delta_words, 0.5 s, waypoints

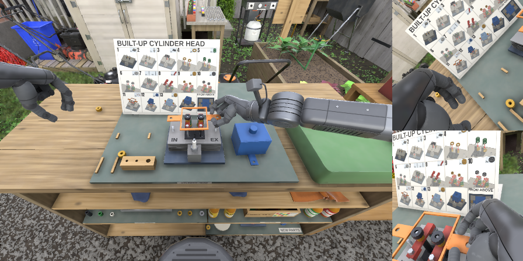R 47 361 392, -76 65 -3, -5 -1 100, 12, tips 18 28 107, 18 64 108, 7 45 63, -11 43 57, -22 42 51. L -332 253 299, 0 100 0, -26 0 -97, 25, tips 15 -26 124, 24 -67 125, 7 -67 126, -10 -40 66, -22 -39 60. Base. Head 0 45. Camera 495, 0 73 68, 100 0 0

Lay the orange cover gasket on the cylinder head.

R down 32 tipright 2 close 12t500510496i502490495m500500500r501499501l500500501 L away 1 tipaway 0 open 1t500500500i500500500m499501499r500500500l500501500 B500500500
